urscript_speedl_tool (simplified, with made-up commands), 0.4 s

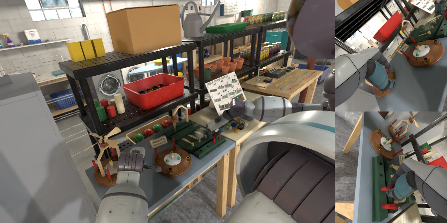R 220 701 964, -2 94 34, -100 0 -5, 1, tips 21 41 153, 24 70 155, 8 54 90. L -205 618 649, -19 94 27, 6 28 -96, 16, tips 21 -33 153, 23 -84 155, 9 -54 93. Base. Camera 1546, -5 46 89, 99 11 0

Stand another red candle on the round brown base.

right: speedl(in_tool([-0.017, 0.013, -0.075, 0.00, 0.01, -0.02]), a=5)
right: rq_move(255)
right: set_thumb([0.000, 0.000, 0.000])
right: set_index([0.000, 0.000, 0.000])
right: set_middle([0.000, 0.000, -0.011])
left: speedl(in_tool([0.000, 0.000, 0.000, 0.00, 0.00, 0.00]), a=5)
left: rq_move(221)
left: set_thumb([0.000, 0.000, 0.000])
left: set_index([0.000, 0.000, 0.000])
left: set_middle([0.000, 0.000, 0.000])
set_base([0.000, 0.000, 0.000])
